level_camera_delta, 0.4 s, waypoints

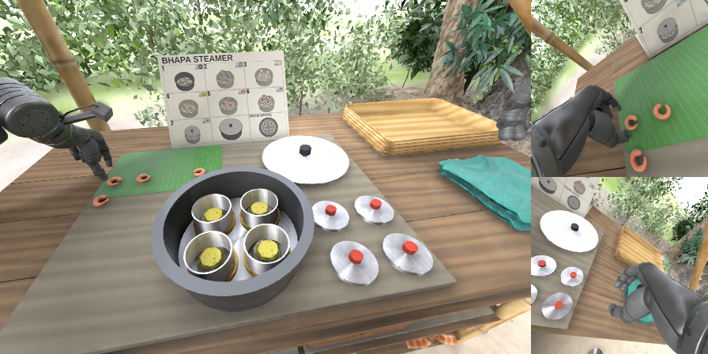R 347 139 243, 0 100 -1, 6 1 100, 33, tips 15 23 124, 23 71 125, 7 71 125, -10 40 66, -21 39 59. L -411 313 427, 0 100 0, 33 0 -94, 27, tips 15 -18 125, 15 -75 125, 7 -43 74, -9 -40 66, -22 -39 60. Base. Camera 381, -1 63 78, 100 1 0

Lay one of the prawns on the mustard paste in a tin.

R501500500500500500501t500499500i500500500m500500500r500500500l499500500 L501536500501500500500t500499500i500500500m500500500r500500500l501500500 B500500500
